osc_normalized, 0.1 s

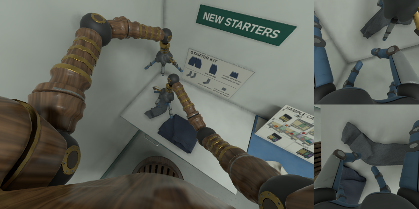R 627 60 886, -17 21 -96, 58 -77 -27, 50, tips 0 -35 179, 145 0 159, 0 35 179, -144 0 159. L 836 90 1074, 0 0 -100, -100 -6 0, 46, tips 0 32 179, 146 0 157, 0 -33 179, -146 0 158. Base. Head 10 58. Camera 107 13 1735, 52 9 -85, 18 -98 0

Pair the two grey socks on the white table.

[-0.010, 0.016, 0.000, -0.013, -0.002, 0.014, 0.56, 0.000, 0.000, -0.006, 0.000, 0.000, 0.000, 0.000, -0.006, -0.013, 0.000, 0.000, 0.000, 0.000, 0.000, 0.000, 0.000, 0.000, 0.000, 0.53, 0.000, 0.000, 0.000, 0.000, 0.000, 0.000, 0.000, 0.000, 0.000, 0.000, 0.000, 0.000, 0.000, 0.000, 0.000, 0.000, 0.000]
